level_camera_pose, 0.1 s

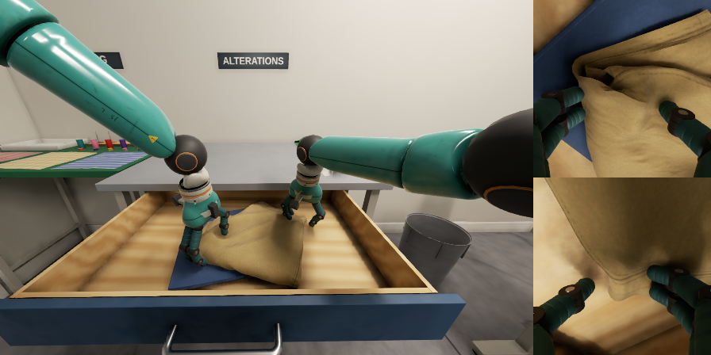R 107 332 462, 0 97 23, -87 -12 48, 53, tips 0 -36 145, 12 32 145, -12 35 147. L -134 320 340, 5 99 12, 45 -13 89, 74, tips 0 46 146, 12 -45 146, -12 -45 147. Base. Head 0 23. Camera 1003, 0 39 92, 100 0 0
R527583365500597523413488548053t500500500i500500500m500500500 L467580335505599512545487589074t500500500i500500500m500500500 B500500500 E500500

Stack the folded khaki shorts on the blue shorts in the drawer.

R527585365501597523413490548055i500504502m500500501 L467581335505599512545487589073 E499500
